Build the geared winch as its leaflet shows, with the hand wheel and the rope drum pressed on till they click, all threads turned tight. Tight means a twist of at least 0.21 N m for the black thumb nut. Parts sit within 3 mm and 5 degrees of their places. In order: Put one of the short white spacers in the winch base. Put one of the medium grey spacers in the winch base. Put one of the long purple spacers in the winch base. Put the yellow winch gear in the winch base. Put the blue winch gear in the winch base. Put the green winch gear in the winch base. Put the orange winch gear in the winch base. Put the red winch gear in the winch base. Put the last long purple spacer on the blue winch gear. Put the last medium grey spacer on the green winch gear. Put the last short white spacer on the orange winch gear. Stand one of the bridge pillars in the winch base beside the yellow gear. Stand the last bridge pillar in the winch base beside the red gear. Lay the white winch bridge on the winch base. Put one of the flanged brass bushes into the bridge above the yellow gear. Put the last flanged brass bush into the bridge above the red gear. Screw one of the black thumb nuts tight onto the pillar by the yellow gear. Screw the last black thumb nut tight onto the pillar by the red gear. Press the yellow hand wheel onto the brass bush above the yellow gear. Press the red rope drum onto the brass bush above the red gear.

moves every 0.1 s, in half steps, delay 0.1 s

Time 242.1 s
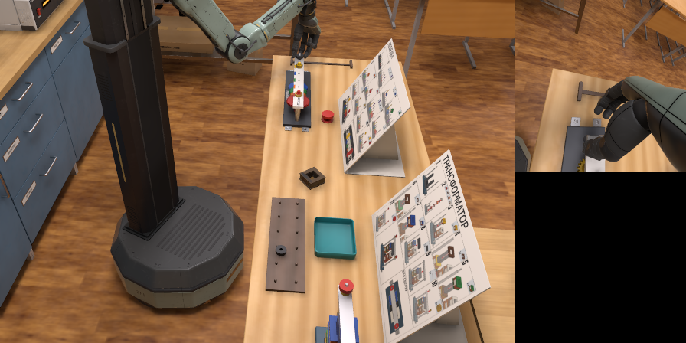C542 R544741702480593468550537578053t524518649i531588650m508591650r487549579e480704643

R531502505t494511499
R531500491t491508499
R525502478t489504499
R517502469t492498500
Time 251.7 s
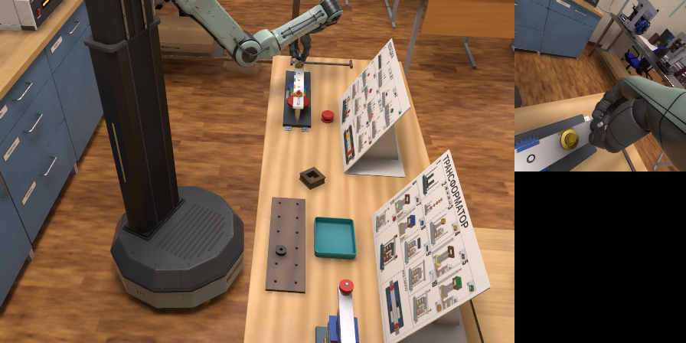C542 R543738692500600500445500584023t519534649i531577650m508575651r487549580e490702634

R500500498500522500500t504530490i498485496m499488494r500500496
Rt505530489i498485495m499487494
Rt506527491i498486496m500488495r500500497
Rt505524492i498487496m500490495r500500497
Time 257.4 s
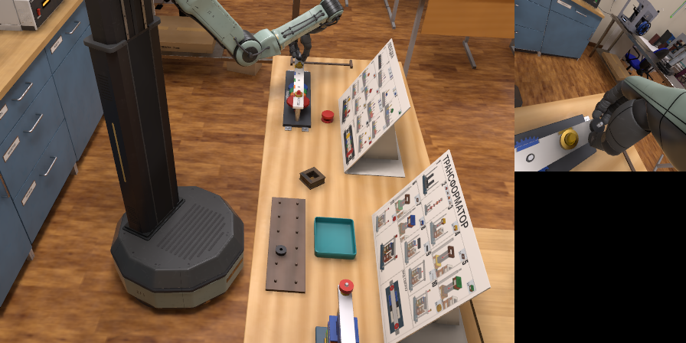C542 R544738692500600500445500584024t520534648i531577650m508577650r487548580e488703633

R500500498500520500500t500507498i499495499m500496498r500500499
R500500498500506500500t502519494i499488497m499489496r500500497
R500500500t504529489i498483495m499484493r500500496
Rt504530489i498484495r500500496
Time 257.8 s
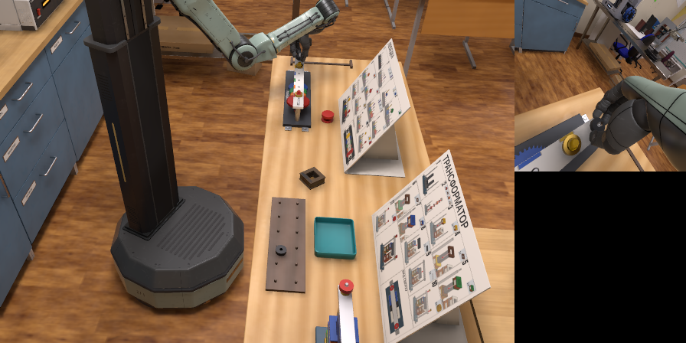C542 R544738692500600500457500590020t519537648i531576650m508575649r487548578e486704632

R500498500500510500500t503523493i498488497m500489496r500500497
R500498500500544500500t503521494i498489497m500490497r500500497
R500500500500576500500t503521493r500501497
R500500500500586500500t503523492i498488496m499489495r500501497
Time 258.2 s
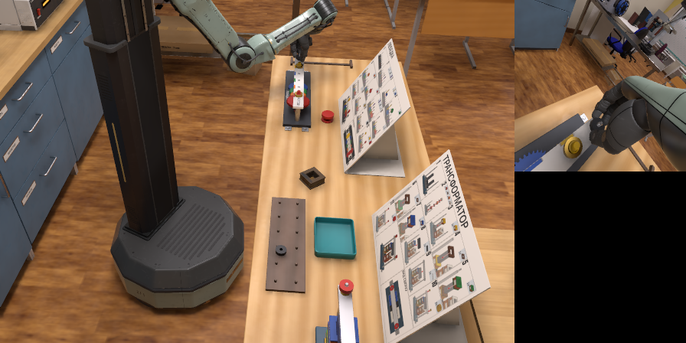C542 R544738692500600500479500598019t519537648i531576650m508575650r487548573e479709629

R500500500500584498500t503528490i497485495m499487494r500501497
R500500500500580498500t504531488i497484494m499485493r500501497
R500500500500578498500
R500500500500574498500m500486494r500501498
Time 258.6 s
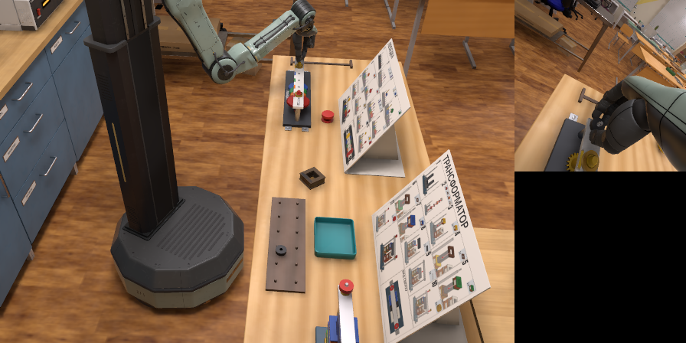C542 R543738692499600500535501594018t519537648i531575650m507574649r487550570e468714626

R500500500500572498500r500502498
R500500502500572500500
R500500502500570500500
R500500500500570498500
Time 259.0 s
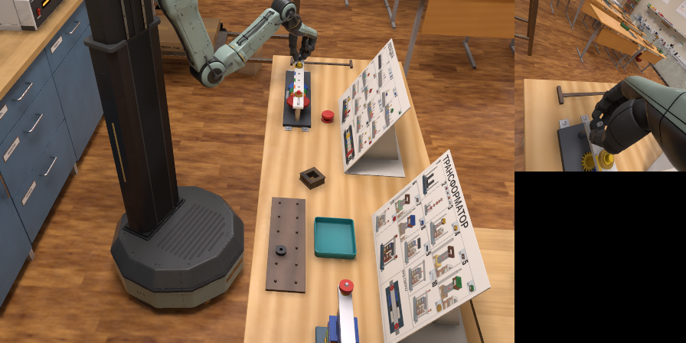C542 R543738692499600500584501555018t519537648i531575649m508574649r487552567e458717626

R502500500500572498500
R502500500500574500500
R502500500498574500500
R502500502498578500500
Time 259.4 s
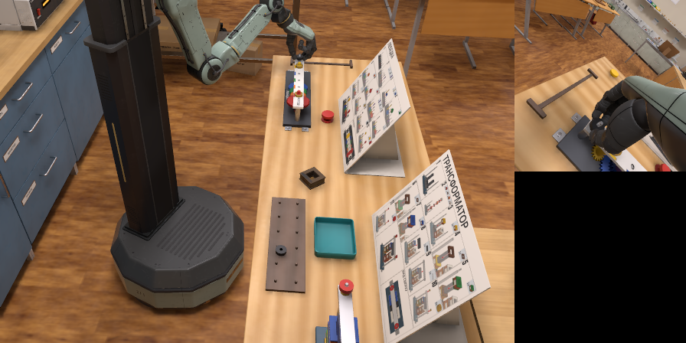C542 R543738692500600501600500502018t519537648i531575649m508574649r487552567e458716632

R502500500498582500500
R502498500498564500500
R504498499498530502500
hold
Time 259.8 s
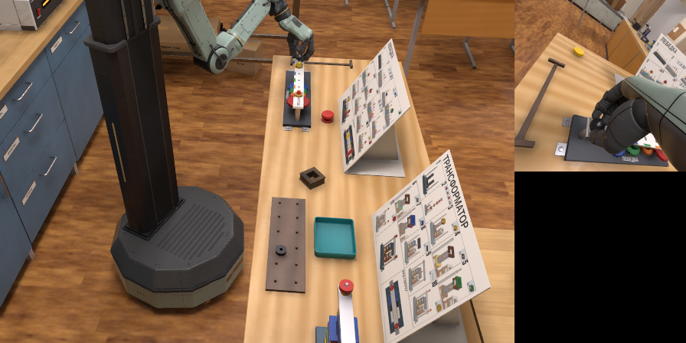C542 R543738692501600500588499453018t519537648i531574649m508574649r487552567e462712641

hold
R502498500500500500500t503524492i498489497m499490496
R502496500t501508498i499496499m500497499
Rt500499500i500501500m501500500
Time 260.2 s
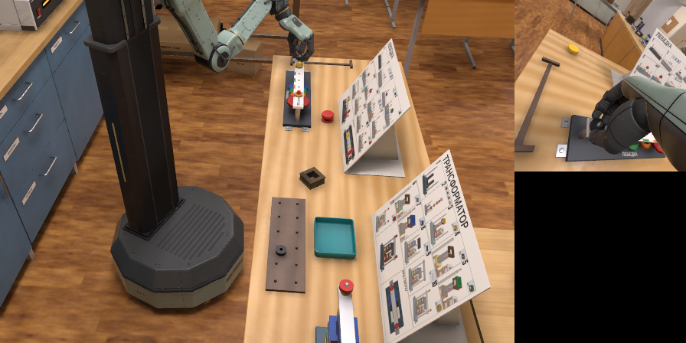C542 R543738692501600500588500452019t519537648i532575650m508574650r487552567e462712641

Rm500501500
R502500500t500500499
R500502500500494502500i500501500m500501500
R500502500500464502500t500499500i500503500m500503500
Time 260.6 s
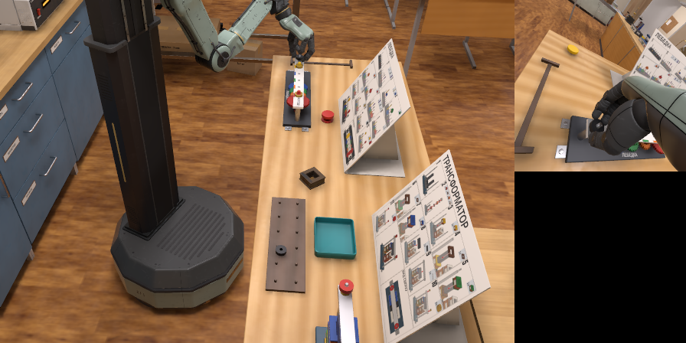C542 R544738692501600500588500452024t518533649i532576650m508575650r487552567e463712641

R500500498500432500500t501495500i500507500m500509500r500498504
R499500496500422500500t501493500i500508500m500511499r500497507
R498500498500424500500i499505500m500507500r500497508
R498502500500426500500t500498500m500502500r500499507
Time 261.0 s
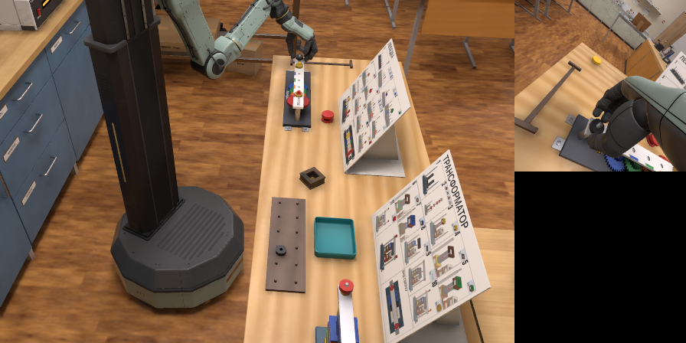C542 R544738692500600500600500492035t519529648i532582650m508583649r487550571e459715633

R500502500502426500500t500501500r500500505
R500502500502428500500m500499500
R500500498502428500500r500500502
R500500498500428502500
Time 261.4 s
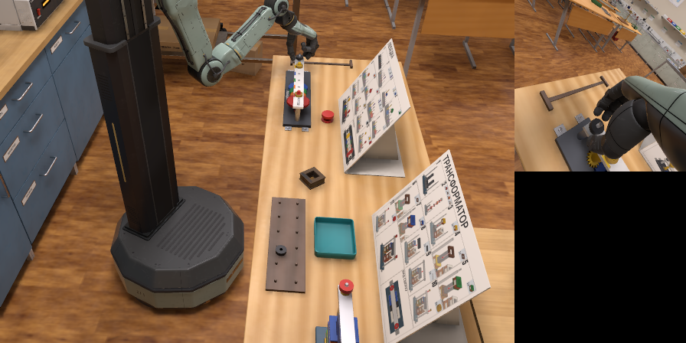C542 R544738692500600499589500547039t520527648i531584650m508585650r487549578e458717626

R500500500500428502500
R500502500502428502500
R500502498502426502500
R500500498500424502500
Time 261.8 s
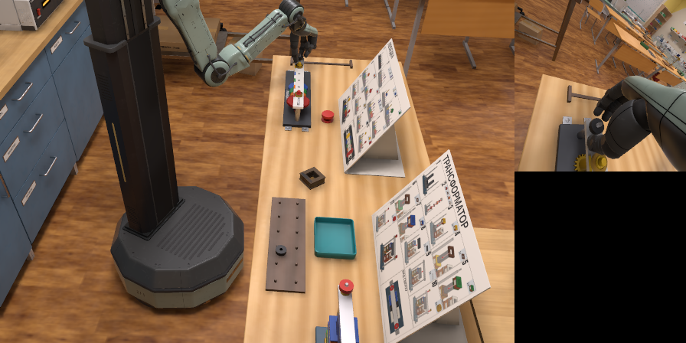C542 R544738692500600499551500586038t520528648i531584650m508585650r487549579e464716625

R500500500500420502500
R500500500500416502500
R500500500500412502500t500502500i500498500m500497500
R498498500500410502500t500504500i500496500m500496500
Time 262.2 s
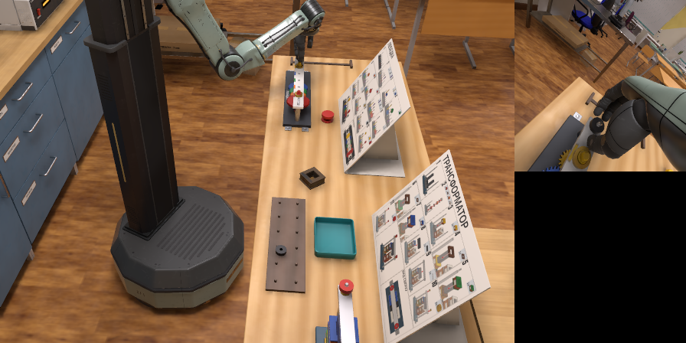C542 R544738692501600500492500600038t520528648i531584650m508585650r487549579e477710628

R498498498500420502500m500496500
R500498500500454502500t500503500i500496500m500496500
Rt500503500i500496500m500496500
Rm500496500
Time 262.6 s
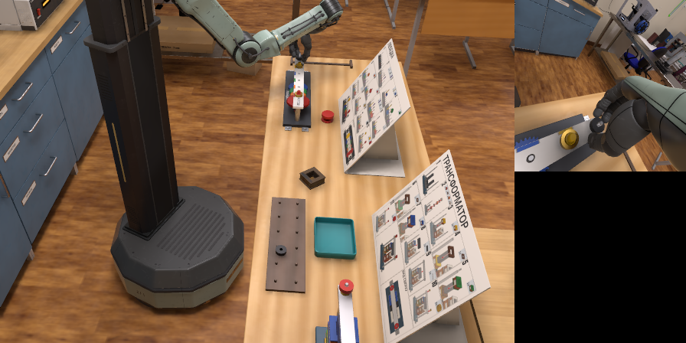C542 R544738692500600501442500581029t520532648i531579650m508580650r487549579e490701634

R498500498498506500500t500503500i500496500m500496500
R500500500498524500500t500503500i500496500m500496500
R500500500500534500500t500503500i500501500m500501500
R500500498500522500500t500507498i499497499m500496498
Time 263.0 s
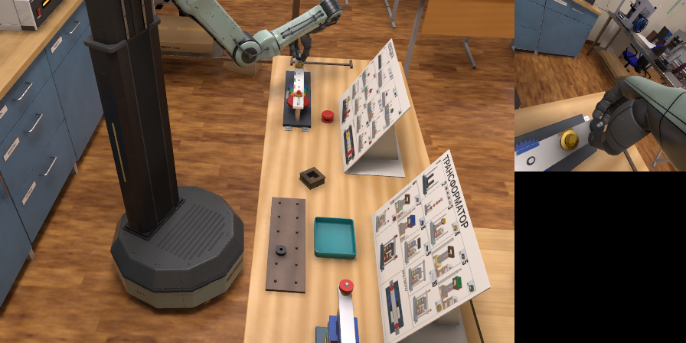C542 R544738692500600500449500586023t520534648i531576650m508577650r487549579e489702634

Rt502520494i499491497m500490496r500500497
Rt503528490i498485495m499485493
Rt503525491i498487496m499486494r500500496
R500500500500510500500t503526491i498487496m499486494r500500497
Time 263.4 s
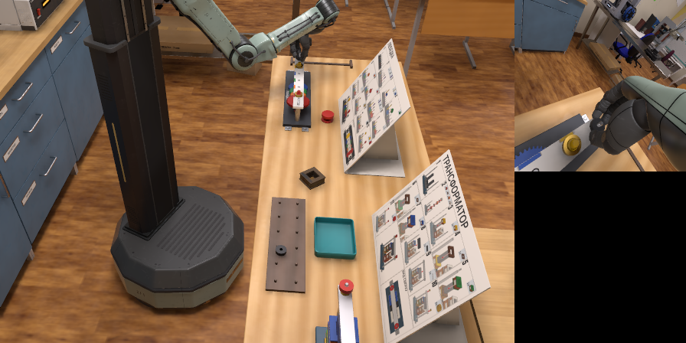C542 R544738692500600500457500590020t520537648i531575649m508576649r487549577e486704632

R500500500500544500500r500500497
R500500500500576500500t503527491i498487496m500486495r500500497
R500500500502586498500t503529489i497486495m500486494r500501497
R500500500502584498500t504530489i497485495m500485494r500501497
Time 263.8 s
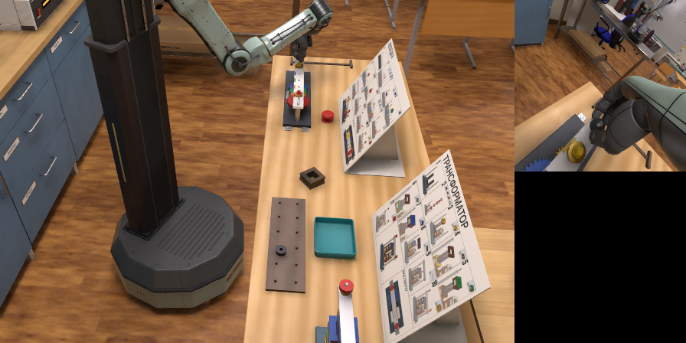C542 R544738692499600499487501599019t520537648i531574649m508575649r487549573e479709629

R500500500500580498500r500501497
R500500500500578500500r500501497
R500500500500574500500
R500500500500572498500r500501498
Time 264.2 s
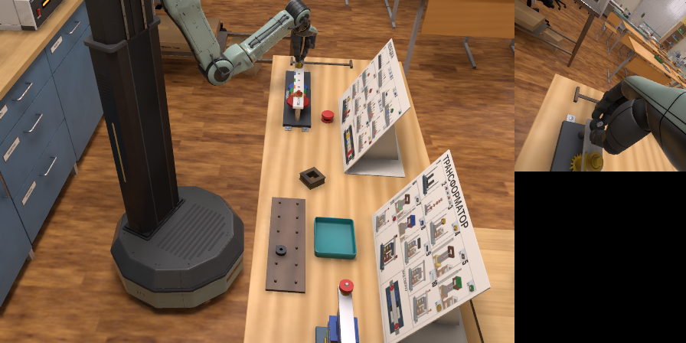C542 R543738692499600500554500584018t518537648i532574649m508575649r487550569e462716625

R502500500500572498500
R502500500500572500500t507530488r500501499
R502500500500572500500
R504500497498574500500
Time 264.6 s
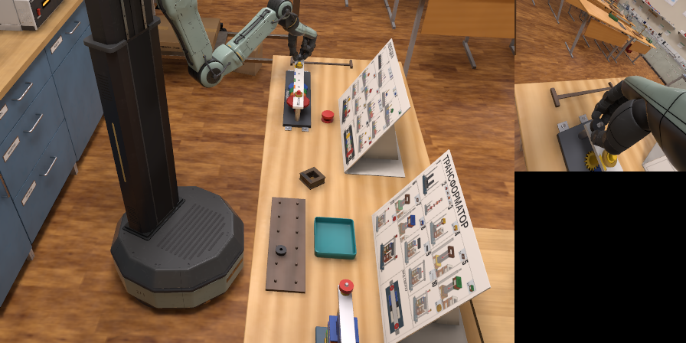C542 R543738692500600501590500544018t516537648i532573649m509575650r487551567e457717627

R504500497498574500500t511531488
R502500498498576500500
R501500496498580500500
R503500495498584500500t514531488m498483492
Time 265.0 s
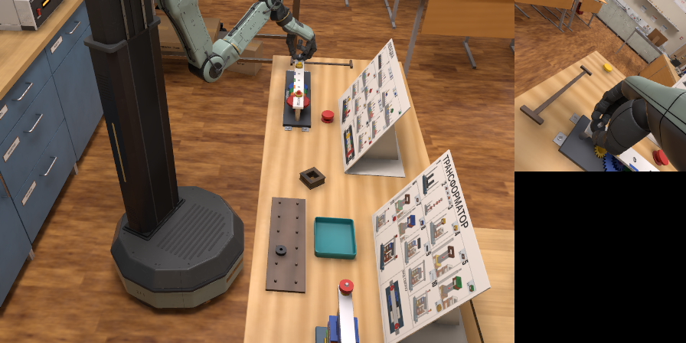C542 R543738693500600501600500496018t514537647i532572649m509576650r487552567e458716632

R501500496498566500500
R500500498500486500500t519531488
hold
Rt520532488
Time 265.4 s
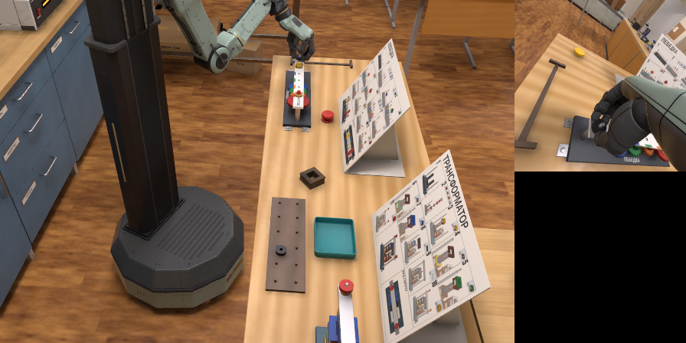C542 R543738693501600501596499471017t513537647i532571649m507575649r487552567e460714637

hold
hold
R502500498500526502500
R502500498500548502500t518532488i496486495
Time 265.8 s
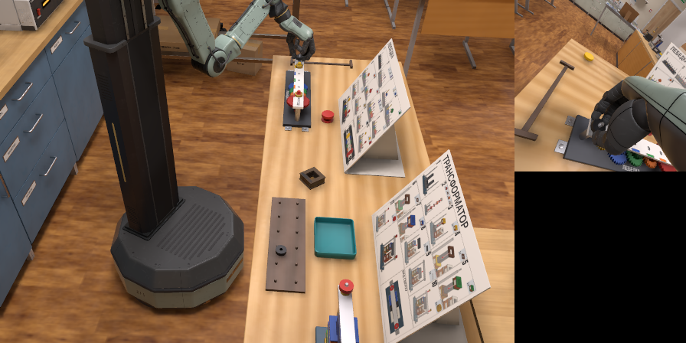C542 R543738693501600501595499470017t514537647i532572649m507575649r487552567e461714638

R502500498498536502500
Rt520532487
hold
Rt522533487
